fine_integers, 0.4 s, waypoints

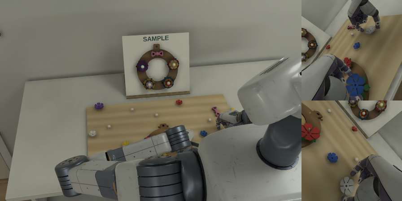R 467 -131 32, 0 0 -100, 94 33 0, 30, tips 15 15 124, 15 78 125, 6 44 74, -10 40 66, -21 39 60. L 386 57 56, 0 0 -100, -87 49 0, 28, tips 15 -16 124, 15 -74 125, 7 -43 71, -10 -41 63, -22 -40 57. Base. Camera -257 317 1006, 69 -13 -71, -16 -99 3
46732,-13058,3218,18159,25612,54,3018,1525,1541,12445,1547,7761,12514,623,4357,7448,-977,4018,6635,-2136,3890,5977,38603,5661,5582,-15860,27067,-25,2781,1501,-1600,12386,1489,-7415,12497,650,-4346,7117,-954,-4085,6339,-2161,-3995,5747,0,0,0

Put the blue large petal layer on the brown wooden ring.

46711,-13034,2546,18164,25597,76,2964,1487,1625,12444,1571,7795,12513,624,4362,7487,-982,4024,6669,-2119,3895,6011,38639,5684,3972,-15865,27036,-48,2485,1504,-1815,12362,1505,-7217,12470,648,-4346,7157,-957,-4098,6335,-2142,-3946,5790,0,-20,3
